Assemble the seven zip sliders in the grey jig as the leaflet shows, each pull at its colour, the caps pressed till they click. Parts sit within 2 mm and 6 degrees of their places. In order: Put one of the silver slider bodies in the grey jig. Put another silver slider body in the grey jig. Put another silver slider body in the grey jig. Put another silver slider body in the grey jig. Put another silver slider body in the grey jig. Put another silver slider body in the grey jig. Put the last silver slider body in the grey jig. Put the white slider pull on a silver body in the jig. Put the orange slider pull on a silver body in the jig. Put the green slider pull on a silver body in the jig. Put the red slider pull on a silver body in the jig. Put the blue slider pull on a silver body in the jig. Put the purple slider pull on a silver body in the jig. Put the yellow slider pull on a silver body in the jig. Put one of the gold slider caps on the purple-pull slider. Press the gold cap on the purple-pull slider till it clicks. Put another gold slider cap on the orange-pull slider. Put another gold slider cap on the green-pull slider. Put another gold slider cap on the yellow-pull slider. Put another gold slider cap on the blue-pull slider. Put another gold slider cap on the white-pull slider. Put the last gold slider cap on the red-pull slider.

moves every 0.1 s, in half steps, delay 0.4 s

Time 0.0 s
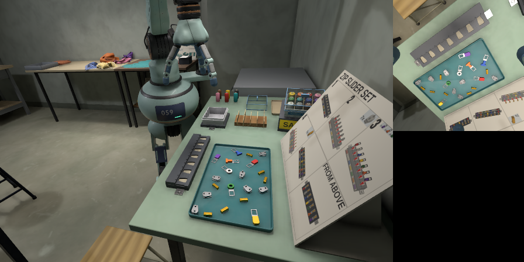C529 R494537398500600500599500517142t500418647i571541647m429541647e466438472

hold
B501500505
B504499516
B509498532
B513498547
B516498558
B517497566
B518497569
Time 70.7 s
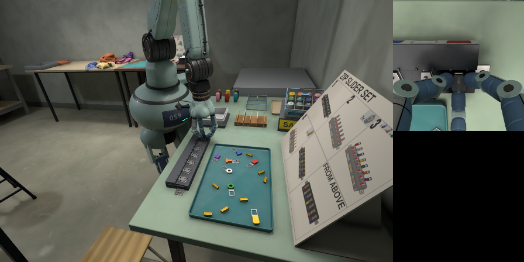C529 R499599421500600500572499570015t500485646i513508646m486508647e488452439

Rt500497500i502502500m497502500
hold
hold
Ri501500500
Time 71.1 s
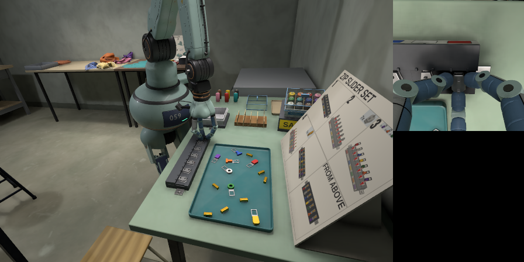C529 R499600421500600500571500570016t500484647i514508647m486508647e488452439

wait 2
R500490500
R500474500
R503456495
R506448485
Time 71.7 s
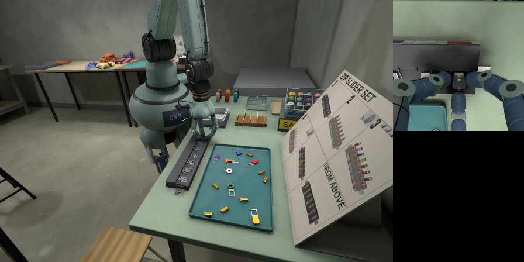C529 R498600421500600500571500570021t500482647i515509647m484509646e488452439

R513462466
R521480452i501500500
R520496454t500499500
R514504465
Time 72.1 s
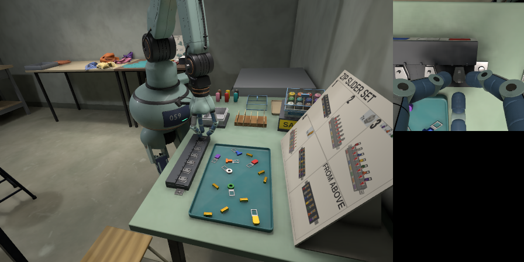C529 R499594420500600500571500570021t500482647i516509647m484509647e486448443

R508506481
hold
R501500498
hold
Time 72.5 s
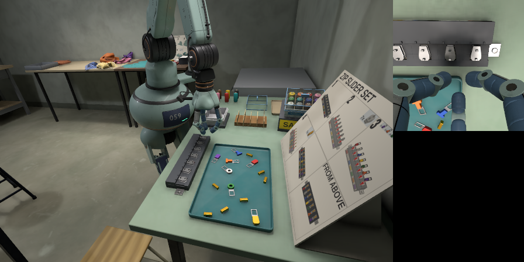C529 R502589413500600500571500570021t500482647i516509647m484510647e484447444

hold
Rt500491503i508505503m492505503
Rt500471506i525515506m475515506
Rt500455504i543525503m457525503
Rt500449497i546527497m454526497
Rt500465495i534519494m466519494
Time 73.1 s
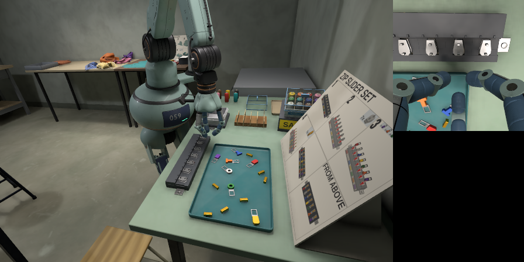C529 R503589409500600500571500570022t500481647i517509647m484510647e485449443

Rt500479495
Rt500491497i507504497
hold
hold
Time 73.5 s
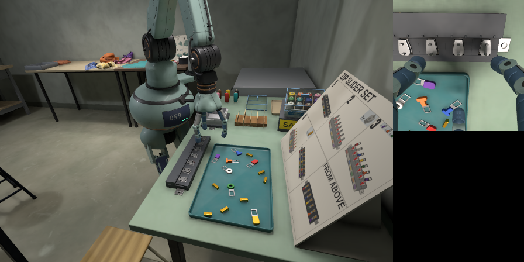C529 R503589409500600500571500570090t500447653i546526653m455527653e485448443

R500498500t500506501i495497500m505497500
R501496498500502500500t500515500i489494500m510494500
R503494495t500513500m510494500
R502494492498504499500t500510500i490495500m509495500
